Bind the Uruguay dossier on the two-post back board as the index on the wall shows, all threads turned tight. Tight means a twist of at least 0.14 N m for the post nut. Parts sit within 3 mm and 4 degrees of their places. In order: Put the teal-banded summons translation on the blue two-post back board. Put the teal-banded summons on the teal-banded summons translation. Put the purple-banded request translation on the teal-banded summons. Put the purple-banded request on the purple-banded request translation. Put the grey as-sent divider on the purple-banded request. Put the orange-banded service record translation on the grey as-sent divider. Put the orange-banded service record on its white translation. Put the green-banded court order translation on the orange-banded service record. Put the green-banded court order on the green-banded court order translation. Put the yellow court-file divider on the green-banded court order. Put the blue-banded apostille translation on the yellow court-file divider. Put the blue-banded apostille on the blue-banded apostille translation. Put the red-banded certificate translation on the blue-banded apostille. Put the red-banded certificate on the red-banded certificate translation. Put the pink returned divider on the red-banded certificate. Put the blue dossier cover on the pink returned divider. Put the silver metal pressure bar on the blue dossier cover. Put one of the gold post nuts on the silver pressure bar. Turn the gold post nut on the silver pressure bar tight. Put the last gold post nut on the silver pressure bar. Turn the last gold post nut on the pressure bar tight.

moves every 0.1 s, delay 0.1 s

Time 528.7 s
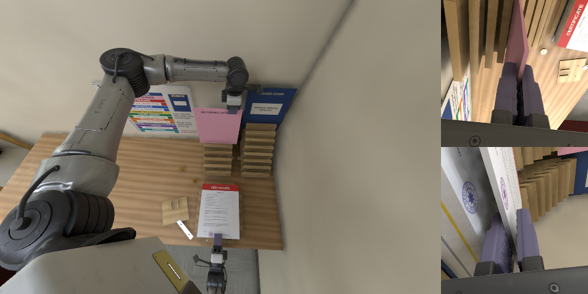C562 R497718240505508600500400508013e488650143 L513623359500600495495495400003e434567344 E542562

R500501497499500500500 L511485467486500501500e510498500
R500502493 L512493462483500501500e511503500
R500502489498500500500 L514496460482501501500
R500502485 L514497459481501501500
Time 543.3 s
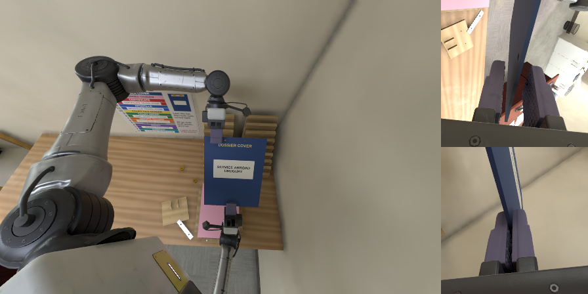C562 R511653270503429571497429429002e493656163 L497610313497571429496429430022e417571342 E542562

R498514491497500500500 L499500511503500500500
R496523485493500500500 L498509515505500500522e500497500
R493533479489500501500 L497526516509500500500e499499500
R490542475485500501500 L495540515513500499500
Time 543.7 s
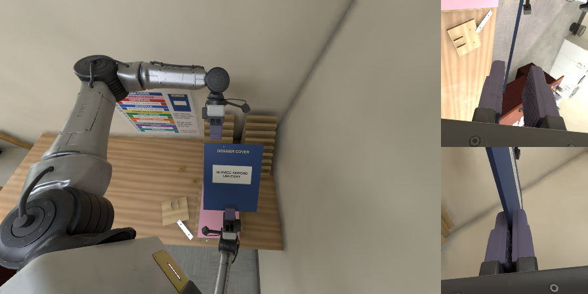C562 R509661265503435576497424435002e493656159 L496613319497574433496433426022e417571342 E542562

R489547473483500501500 L491548512514500499500
R489547472482500500500 L488549510514500499500
R489547473482500500500 L481546506514500500500
R489548473482500501500 L473541502513500500500
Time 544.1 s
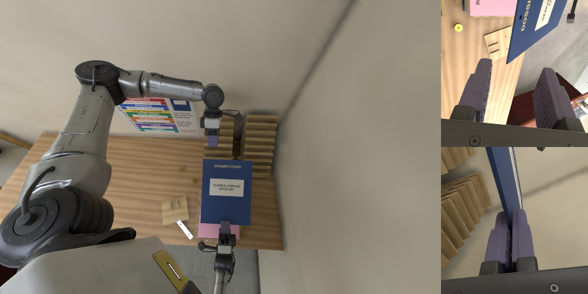C562 R505678255504454589498411455002e490653148 L493630324498585448496448415044e414574342 E542562

R489549472482500501500 L465538498512500499500
R489548472483500501500 L462536495512500499500e467503488
R489546473483500501500 L460534493511500500500e469502487
R490543475484500501500 L460534494511500500500e470503486
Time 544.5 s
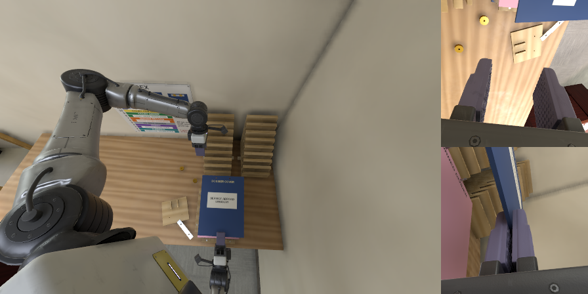C562 R500702241505484599499401484002e489650141 L477649323498594466495466406044e402577338 E542562

R493532481488500500500 L460534494511500499500e470503485
R495520488493500500500 L460534493511500499500
R498509495497500500500 L460534494511500500500
R500503499 L461533494511500500500
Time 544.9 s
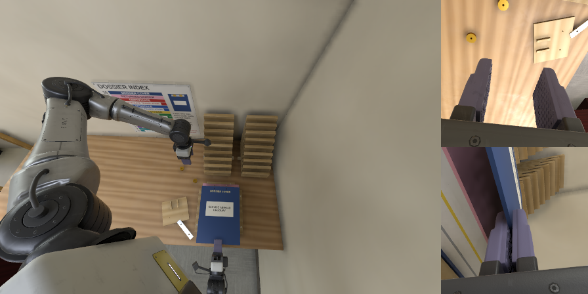C562 R497715234505500600500400500002e488649140 L459665320499598482495482402044e390579331 E542562

L462532494511500499500
L465529495510500499500
L474522496507500500500
L483514497504500500500
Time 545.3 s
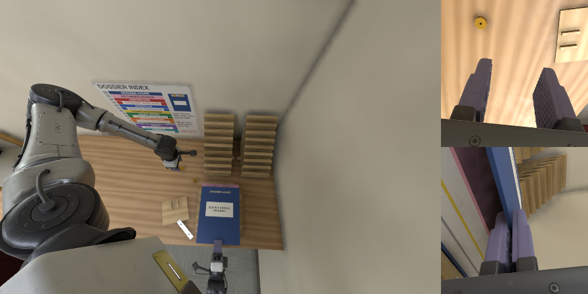C562 R497715234505500600500400500002e488649140 L445677318500600496495496400044e381580325 E542562

L492506499502500500500
hold
hold
hold
R500500502
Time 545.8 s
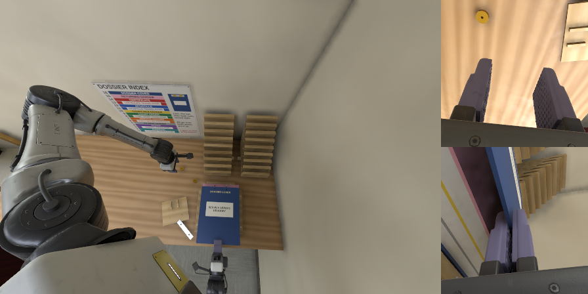C562 R497715234505500600500400500002e488649140 L440681317500600500495500400044e379581324 E542562

R500500506
R500501510500500500500
R500502512
R500503511499500500500
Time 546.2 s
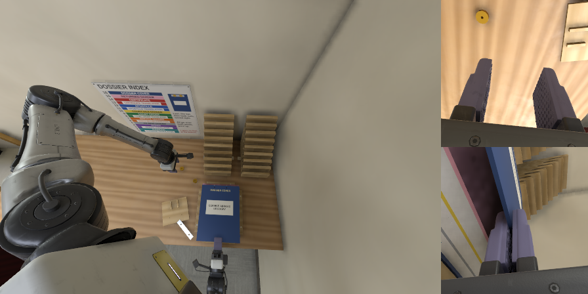C562 R497716237505501600500400501002e489650141 L440681317500600500495500400044e379581324 E542562

R500503509497500500500
R500503505497500500500
R500502501497500500500 L500501500
R500500500
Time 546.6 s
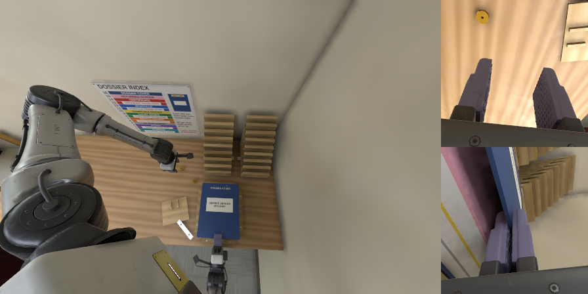C562 R497717240505505600500400505002e489651144 L440681317500600500495500400044e379581324 E542562

L500500500
R500500500500500500500
hold
hold
R500498500500500500500 L500503493501501500500
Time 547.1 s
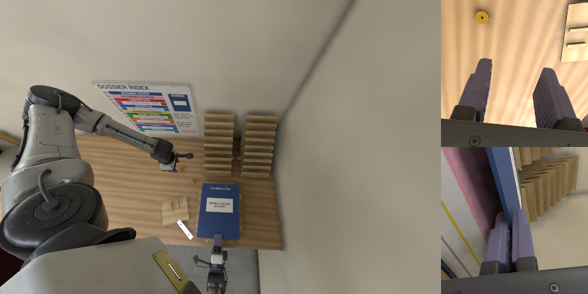C562 R497717240505506600500400506002e488650143 L440681317500600500495500400044e379581324 E542562

R500496501499500500518 L501508485501504500500
R500496500499500500500 L502514473500508501500
R500497500499500500500 L503518463500511501500
R500498500 L503521457501512501500
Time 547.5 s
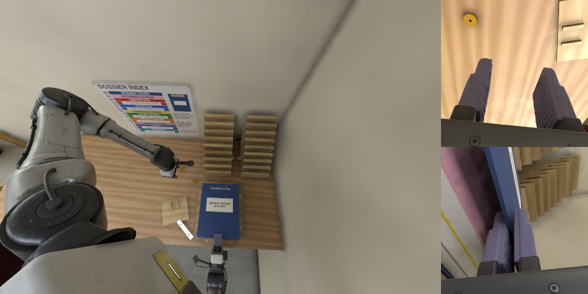C562 R497716240505508600500400508010e488650142 L441685309499600500487500401044e382584325 E542562

R500499499 L502523454501513501500e525529508
R500500497 L503523453500513501500
R500502495499500500500 L503523453500513501500
R500502490498500500500 L502523452501513502500
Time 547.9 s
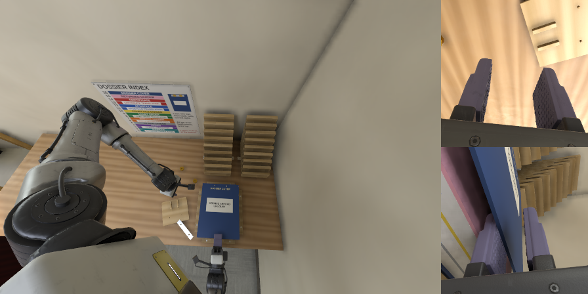C562 R497715240505508600500400508021e488649141 L442695289498600502468501405044e392596328 E542562

R500501484 L502523452501513502500
R501499480 L503524452500514501500
R502494477 L503524454500514501500
R504484474 L503526457501513501500
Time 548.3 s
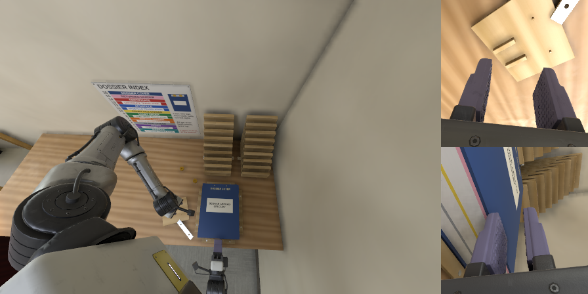C562 R497715233505510599500401510020e488648137 L443705268496600503449501414044e404615325 E542562

R508475471 L502529461501513501500e519539476
R511469469501500500500 L502534470500513501500e515533476
R512467470 L501536480500512502500e517526481
R510473478 L501529490500509501500e515517487
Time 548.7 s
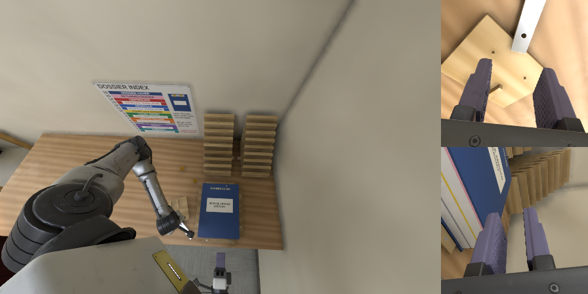C562 R501704220504510599500400510020e488640123 L444719253496600505433501426044e413631316 E542562

R507483486 L501520496500505501500
R502492494 L499510499
L499503500500501500500
R500499500501500500500
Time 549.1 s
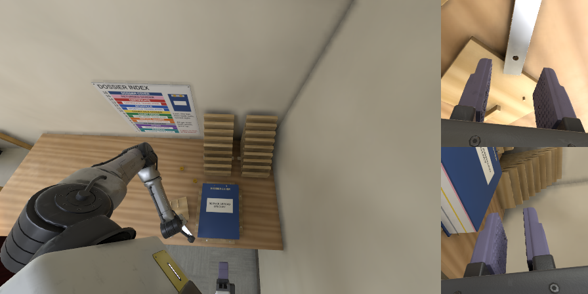C562 R503698214505510599500400510020e489634114 L444727251495600505428500430044e418637311 E542562

hold
hold
L505503496
L509507491500499499500
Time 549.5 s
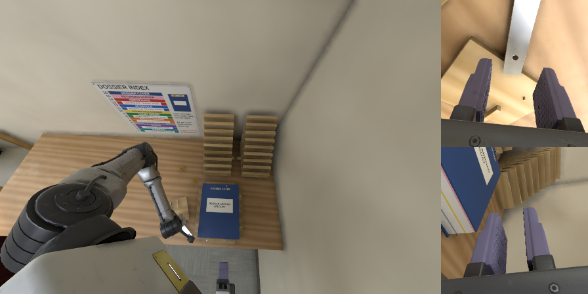C562 R503698214505509600500400509020e489634114 L444727251495600505428500431044e418637311 E542562

L513512486501499498500
L514517485
L510517489
L505514496
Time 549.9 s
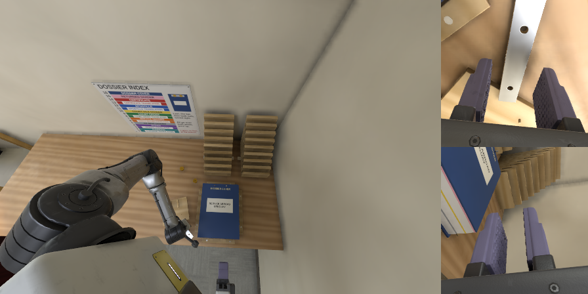C562 R503698214505509600500400509020e489634114 L449732246497600506429502430044e422642306 E542562

L501509500
L500504500
hold
L500500500
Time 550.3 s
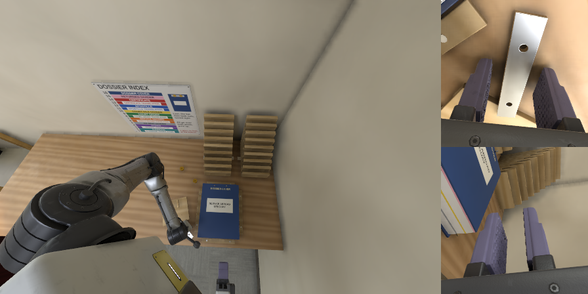C562 R503698214505509600500400509020e489634114 L450736245496600506429502430044e423644303 E542562

L500500500500500499460
L500500500500500499460
L500500500500500500460
hold
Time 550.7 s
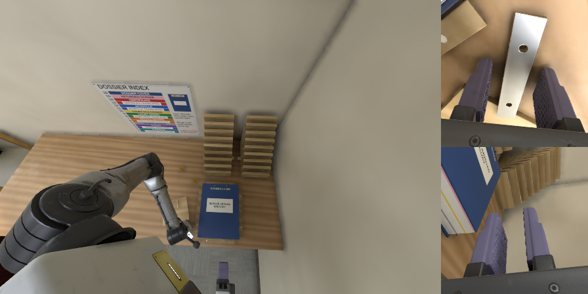C562 R503698214505509600500400509020e489634114 L450736245497600506429503430044e423644303 E542562

L500500500500500500461
L500500500
hold
hold
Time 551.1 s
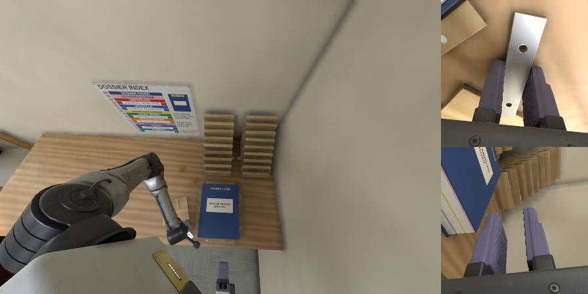C562 R503698214505509600500400509020e489634114 L450736245497600506429502430021e423644303 E542562

L500499500
L500493500e502498504
L500484500
L501471502500498500500
L502461504500495500500
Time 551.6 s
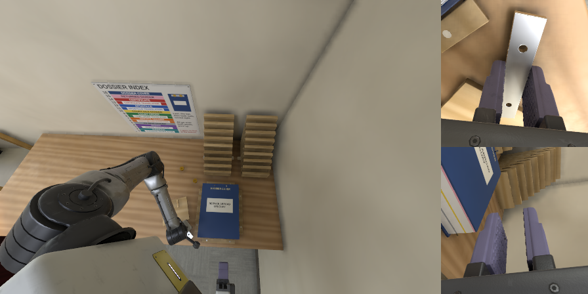C562 R503698214505509600500400509020e489634114 L450733245497600506428502430021e423643305 E542562

L508462512500492499500
L515470521500489499500e496483519
L522482531499487499500
L528492538499487499500
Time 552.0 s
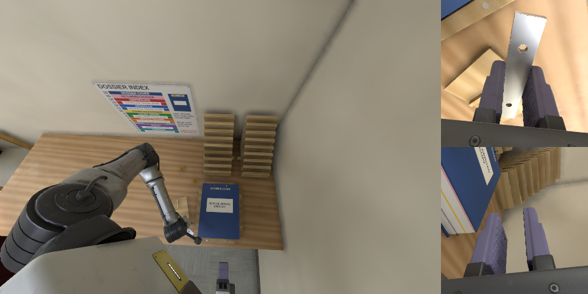C562 R503698214505509600500400509020e489634114 L454717250497600506437503423021e420637312 E542562

L530497541499487499500
L531499542499486499500
L531499543499486499500e508485515
L530498543499487499500e510485514
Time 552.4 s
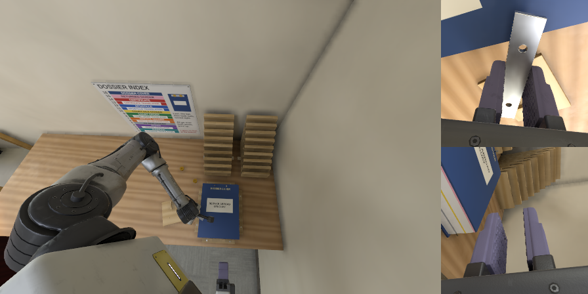C562 R503698214505509600500400509020e489634114 L466715267498600503454502411021e420630319 E542562

L531498543499487499500e509487512
L531499543499486499500e509490510
L531499542500486499500e511491509
L531498542500487499500
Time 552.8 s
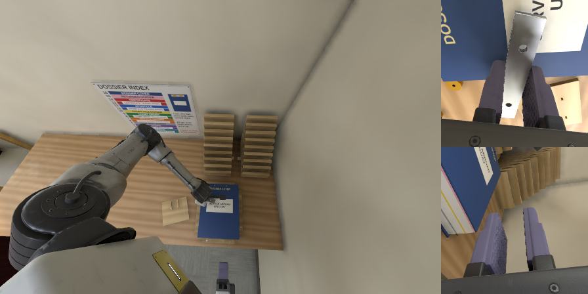C562 R503698214505509600500400509020e489634114 L480715285498600501473501404021e424624325 E542562

L529499540499488499500
L526500537499489499500
L520500528500493499500
L513500517500496499500
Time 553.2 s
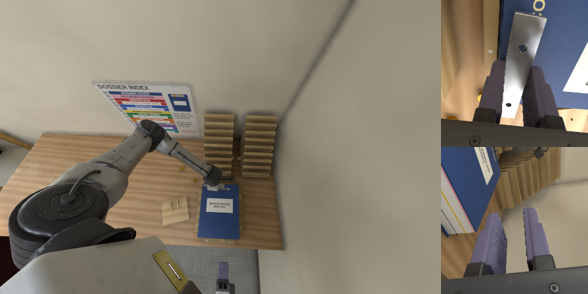C562 R503698214505509600500400509020e489634114 L492715303500600500491500400021e430622327 E542562

L505501508
hold
hold
hold
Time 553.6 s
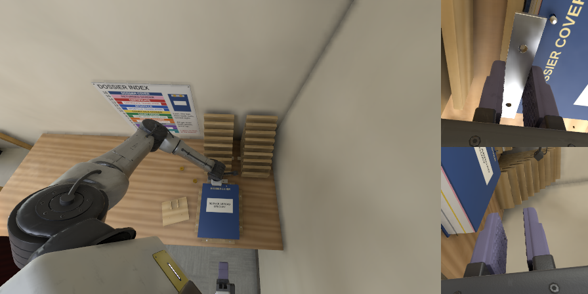C562 R503698214505509600500400509020e489634114 L496715307500600500495500400021e432622327 E542562

L502500498
L503501495
L506502492
L508503489
L509504489
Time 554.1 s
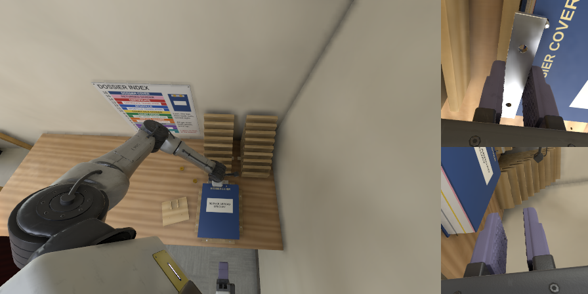C562 R503698214505509600500400509020e489634114 L497716305500600500495500400021e433623327 E542562

L507504491
L504505495
L502506498
L500506500
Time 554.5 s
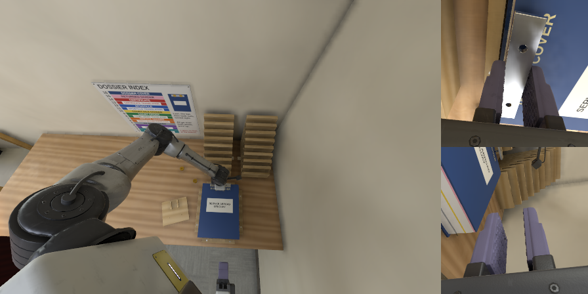C562 R503698214505509600500400509020e489634114 L500717302500600500495500400021e436625325 E542562

L500506500
L500505500
L500504500e504500500
L500502500
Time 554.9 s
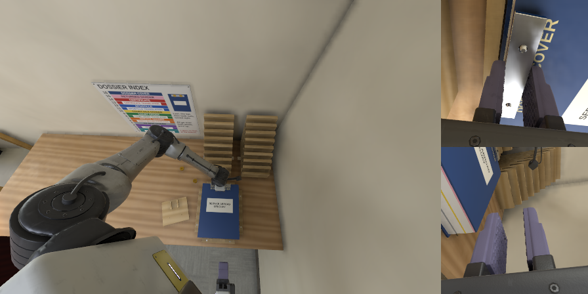C562 R503698214505509600500400509020e489634114 L500720302500600500495500400021e437627324 E542562

hold
hold
L500500500500500500510
L500500500500500500507
hold
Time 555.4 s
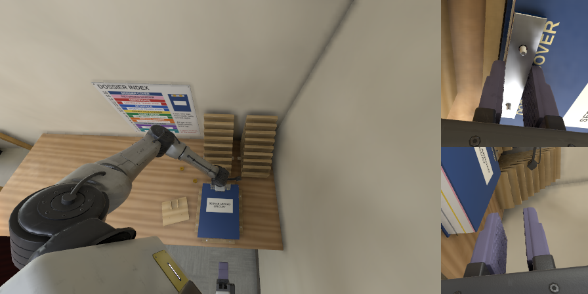C562 R503698214505509600500400509020e489634114 L500721302500600500495500400021e438626324 E542562

hold
L500499500500500500516
L500495500500498500500
L500491501500494500500
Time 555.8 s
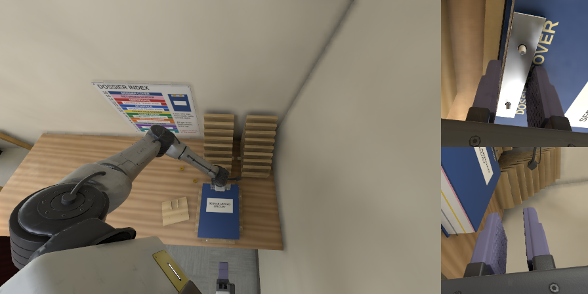C562 R503698214505509600500400509020e489634114 L500721301500600500495500400029e438626324 E542562

L497485501500484500500
L494480501500473501500
L486483503500462501500
L478489504500454500500e469500497
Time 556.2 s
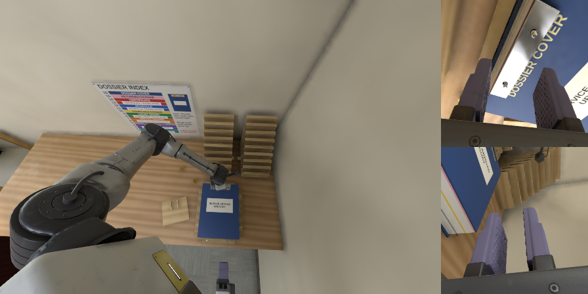C562 R503698214505509600500400509020e489634114 L498713302500600500525500403044e433625325 E542562

L470496505500451500500e464500495
L467500507500451500500e462500493
L465501507500450500500e462499491
L465501507500450500500e463497491
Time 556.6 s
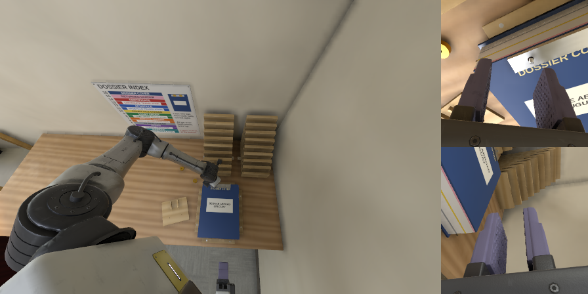C562 R503698214505509600500400509020e489634114 L487712304500600500578500437044e419625323 E542562

L465501507500451500500e465496490
L466502508500452500500e467495489
L468507507500456500500e472496489
L472514506500463500500e479499490
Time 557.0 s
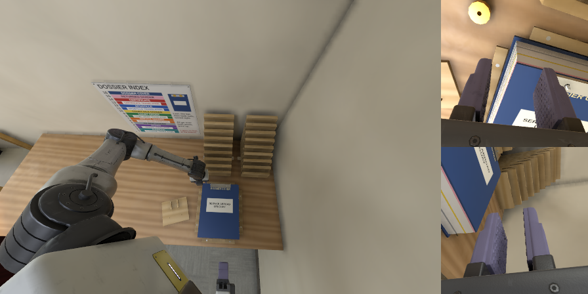C562 R503698214504509600500400509020e489634114 L470712308500600500599500515044e403624318 E542562

L479525504500476500500e490506490
L485532503501487500500e499511490
L491529501
L495520500500499500500
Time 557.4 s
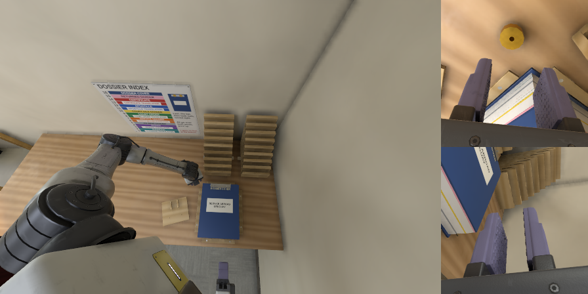C562 R503698214505509600500400509020e489634114 L462722310500600500589500545044e398626314 E542562

L498510501
hold
hold
hold
L499502502500501500500
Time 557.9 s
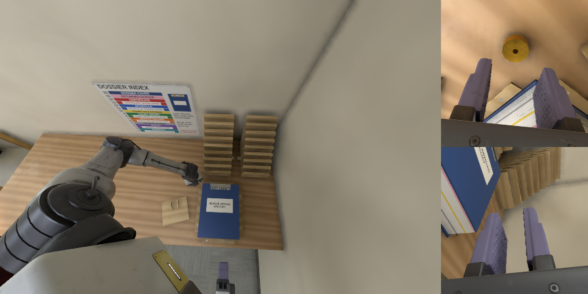C562 R503698214505509600500400509020e489634114 L461727310500600500589500546044e399628312 E542562

L497506505500502500500
L496511506500502500500
L496515506500502500500
L497516504
